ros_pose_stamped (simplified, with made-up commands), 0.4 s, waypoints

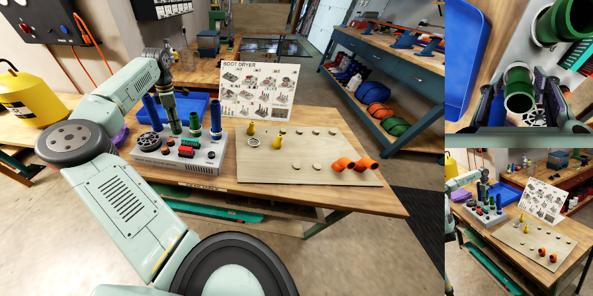R 742 309 122, -1 -1 -100, -89 -46 1, 56. Base. Camera 236 13 519, 69 11 -72, 16 -99 0
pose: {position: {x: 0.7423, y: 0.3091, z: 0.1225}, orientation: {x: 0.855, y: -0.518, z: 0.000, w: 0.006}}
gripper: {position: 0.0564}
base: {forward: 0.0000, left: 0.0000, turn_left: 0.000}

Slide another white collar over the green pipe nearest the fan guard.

pose: {position: {x: 0.7421, y: 0.3091, z: 0.1130}, orientation: {x: 0.855, y: -0.518, z: 0.000, w: 0.006}}
gripper: {position: 0.0535}
base: {forward: 0.0001, left: 0.0000, turn_left: 0.000}
